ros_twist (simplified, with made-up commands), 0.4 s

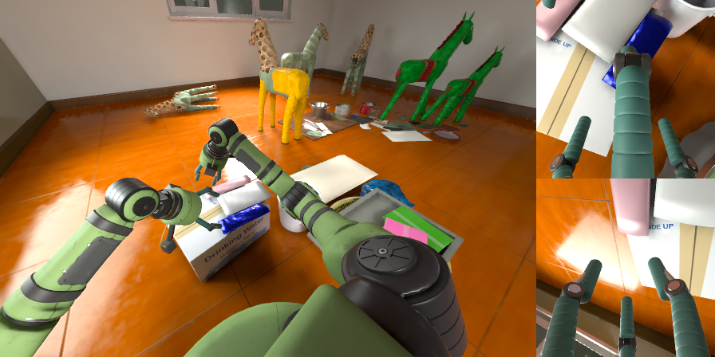R 642 -248 288, 48 17 -86, -82 -28 -51, 56. L 481 -174 288, 17 -59 -79, -65 -66 36, 92. Head -43 39. Camera 112 -58 703, 56 -53 -63, -68 -73 0

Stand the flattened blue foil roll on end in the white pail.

right_twist: {linear: {x: 0.000, y: 0.000, z: 0.000}, angular: {x: 0.00, y: 0.00, z: 0.00}}
right_gripper: {position: 0.056}
left_twist: {linear: {x: 0.021, y: -0.064, z: -0.071}, angular: {x: -0.27, y: -0.09, z: -0.62}}
left_gripper: {position: 0.089}
head: {pan: 0.00, tilt: 0.00}
